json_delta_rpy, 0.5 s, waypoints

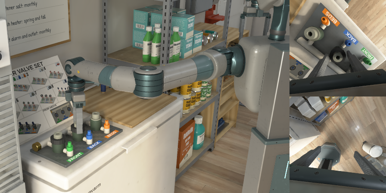R 504 -140 1162, 0 0 -100, 0 -100 0, 128. L 87 828 923, 0 0 -100, -100 -8 0, 70. Base. Camera -1382 915 1691, 89 -22 -40, -23 -97 4

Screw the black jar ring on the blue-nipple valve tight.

{"right": {"position": {"x": 0.0, "y": -0.1, "z": -0.1}, "rotation": {"roll": 0.1, "pitch": 0.0, "yaw": 0.0}}, "left": {"position": {"x": 0.3, "y": -0.3, "z": -0.4}, "rotation": {"roll": 0.0, "pitch": -0.3, "yaw": 67.0}}, "base": {"forward": 0.1, "left": -0.1, "turn_left": 0.0}}
